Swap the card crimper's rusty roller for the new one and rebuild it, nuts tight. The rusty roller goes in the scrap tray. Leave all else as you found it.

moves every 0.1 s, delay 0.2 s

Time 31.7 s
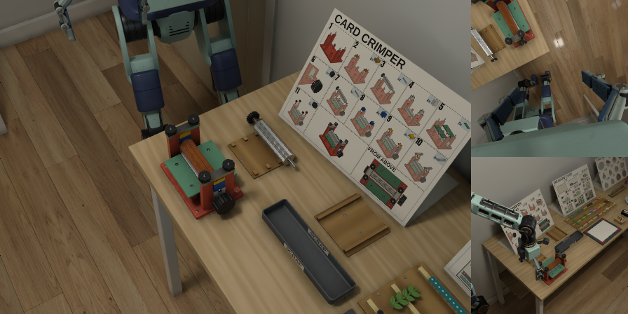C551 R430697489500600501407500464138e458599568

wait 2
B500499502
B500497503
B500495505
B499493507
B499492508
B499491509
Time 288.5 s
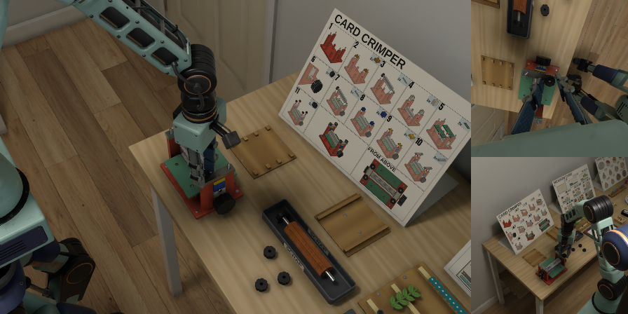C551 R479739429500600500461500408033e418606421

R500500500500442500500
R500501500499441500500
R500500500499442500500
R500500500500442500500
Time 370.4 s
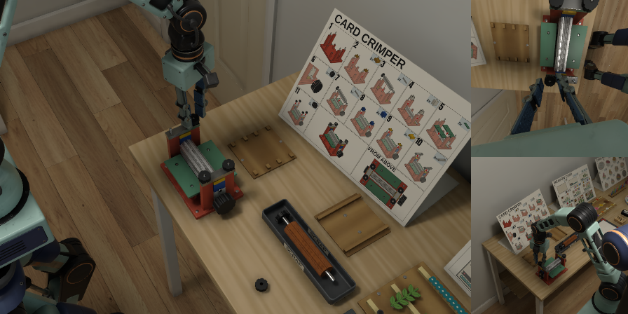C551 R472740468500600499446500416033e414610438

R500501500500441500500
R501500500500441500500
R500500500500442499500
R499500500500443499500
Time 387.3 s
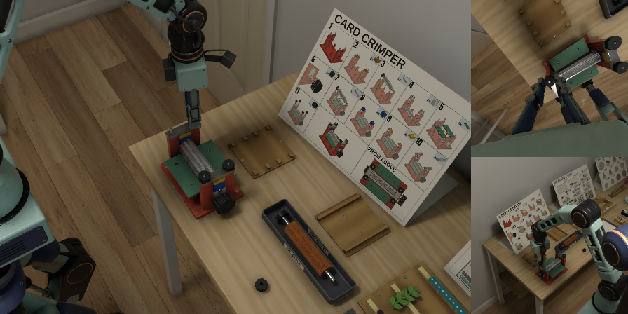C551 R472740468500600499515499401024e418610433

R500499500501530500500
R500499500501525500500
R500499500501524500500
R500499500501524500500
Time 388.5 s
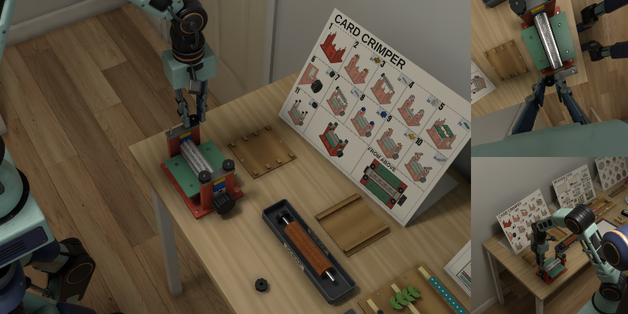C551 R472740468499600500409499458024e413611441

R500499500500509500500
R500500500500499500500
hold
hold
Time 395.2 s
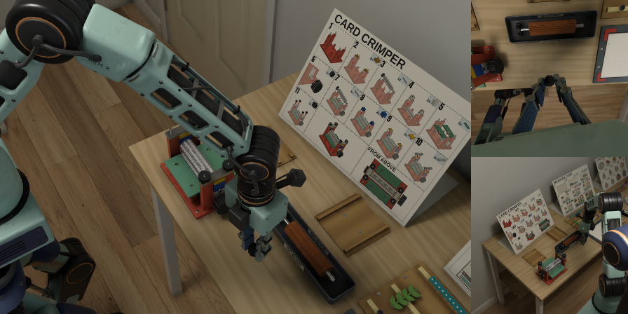C551 R503742390501600500574500433023e437616398

R468490548500454501500
R469498547500455501500
R469501547500454501500
R469500548500454501500
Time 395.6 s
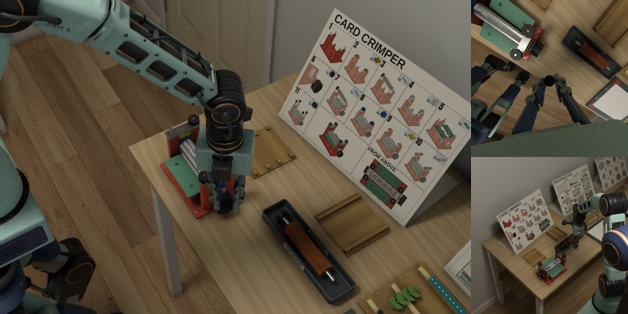C551 R489734410500600499600500494023e424607402

R469500548500454501500
R469500547501455500500
R469501547501455500500
R469500547500454501500
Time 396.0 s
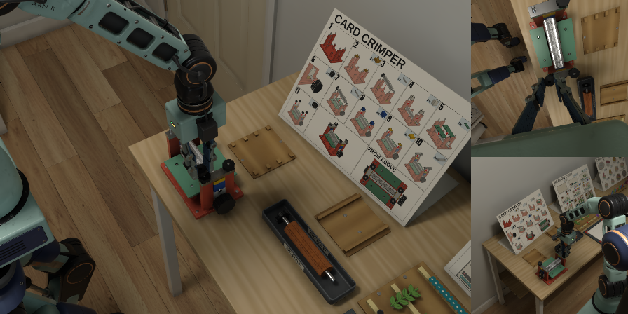C551 R476735431500600499580500561023e418604406

R470500547500455501500
R472500543500458501500
R477500533501467500500
R484500524501477500500
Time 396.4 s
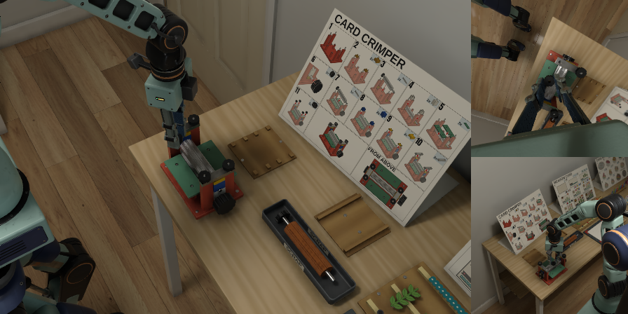C551 R463735452500600499523501597023e415603410

R491500513501488501500
R497500504500496501500
R500500500
hold
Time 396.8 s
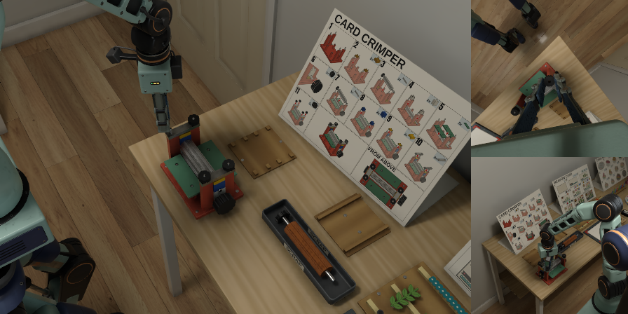C551 R457735461500600500493500600023e415604412

hold
R501501500
R504501500
R505501500
R506501500
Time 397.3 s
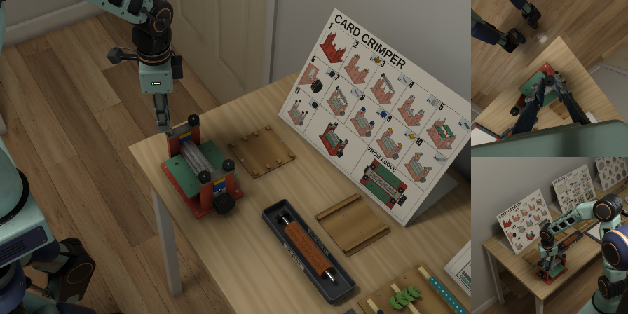C551 R457735461500600500492500600023e416604412

R506501500
R505502499
R503504499
R501505500
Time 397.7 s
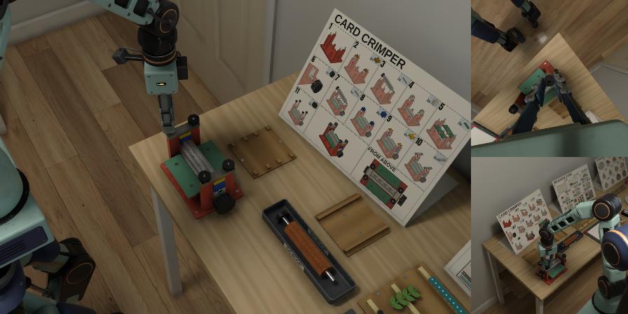C551 R459735461500600499492500600023e418605412

R500505500
R500505500
R500506500
R500506500
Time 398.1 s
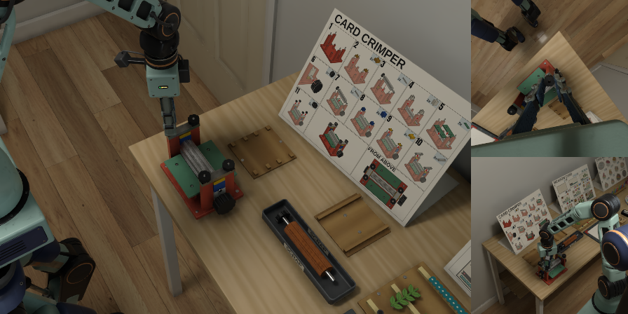C551 R460737461500600499492501600023e419606413

R500505500
R500500500
hold
hold
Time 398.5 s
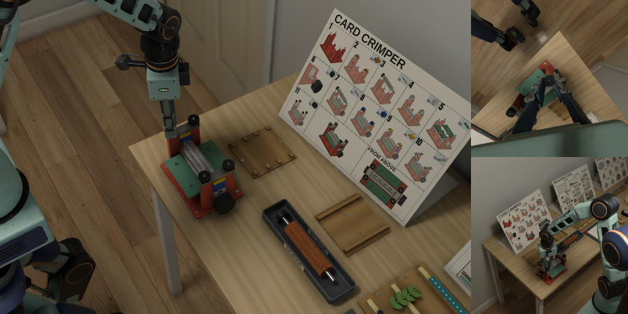C551 R460739461500600500493500600023e421606413

hold
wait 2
R500500500501523499500
R500501500501546500500
R500501500501554500500
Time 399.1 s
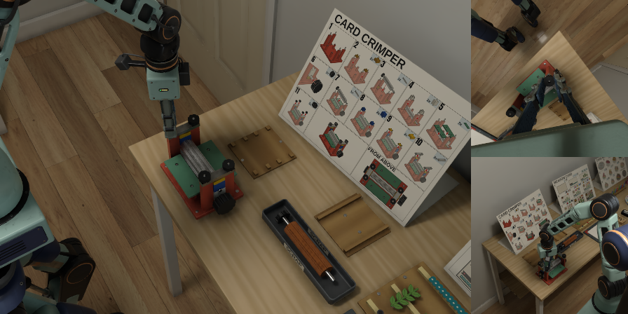C551 R460739461500600500497500600023e421606413

R500501500501554500500
R500501501501554500500
R500501501501554500500
R500501501501555500500
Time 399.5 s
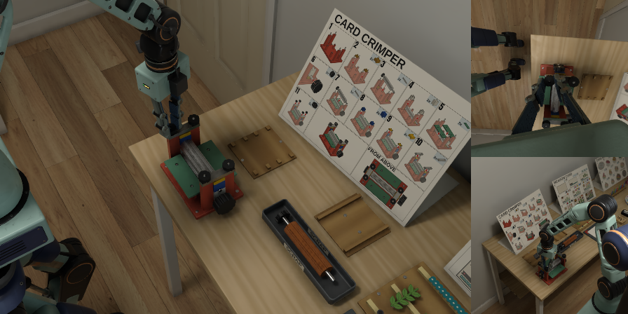C551 R460739460500600499570501571023e417605417

R500501501501555500500
R500501501501554500500
R501501501501555500500
R501501501501554500500
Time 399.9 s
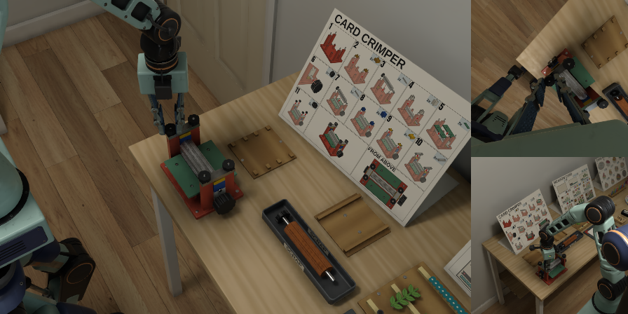C551 R460739460500600499600500496023e415605421

R501501501501553499500
R501501501501554499500
R501501501501554500500
R501501501501554500500
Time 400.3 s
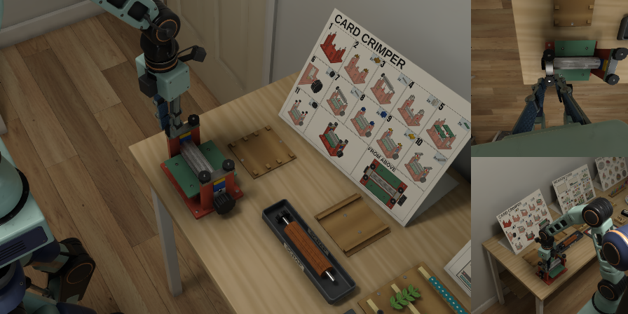C551 R460739460500600499564500423023e412605424

R501501501501555500500
R501501501501553500500
R501501501501554500500
R501501501501554500500
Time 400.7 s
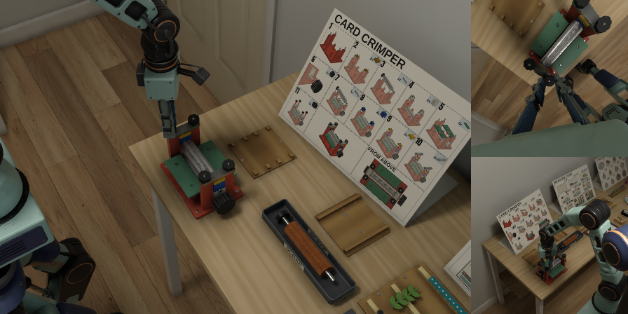C551 R460739460500600499486499401023e410605428

R501501501501554500500
R501501501501555500500
R501501501501554500500
R500501500501553500500
